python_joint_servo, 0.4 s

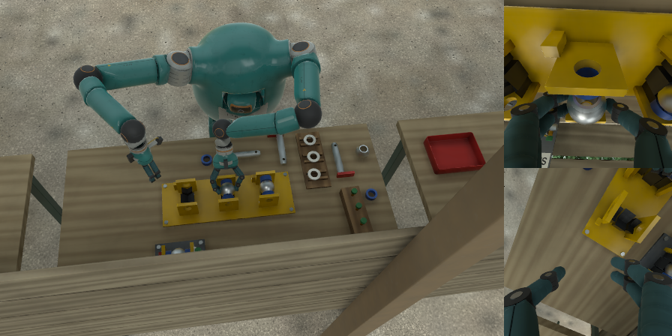R joints 111 99 -77 110 110 -96 3, 420 -370 202, 0 -1 -100, 83 56 -1, 66, tips 0 -42 145, 12 41 147, -12 41 146. L joints 124 23 -93 105 -113 80 -157, 466 -95 84, 56 0 -83, 1 100 1, 47, tips 0 32 145, 12 -32 146, -12 -33 146. Torso joints 438. Base. Camera 1209 -130 1558, -48 8 -87, 12 99 2
right.servo_j([1.941, 1.721, -1.341, 1.920, 1.913, -1.677, 0.054])
right.gripper.move(0.066)
right.move_thumb(0.000, -0.042, 0.145)
right.move_index(0.012, 0.041, 0.147)
right.move_middle(-0.012, 0.041, 0.146)
left.servo_j([2.157, 0.398, -1.625, 1.826, -1.967, 1.398, -2.744])
left.gripper.move(0.047)
left.move_thumb(0.000, 0.032, 0.145)
left.move_index(0.012, -0.032, 0.146)
left.move_middle(-0.012, -0.033, 0.146)
torso.move(0.438)
base.move(0.000, 0.000, 0.000)

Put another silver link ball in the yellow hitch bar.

right.move_index(0.012, 0.042, 0.146)
right.move_middle(-0.012, 0.042, 0.146)
left.servo_j([2.136, 0.384, -1.645, 1.821, -1.995, 1.386, -2.727])
left.gripper.move(0.032)
left.move_thumb(0.000, -0.002, 0.132)
left.move_index(0.012, -0.004, 0.138)
left.move_middle(-0.012, -0.005, 0.138)
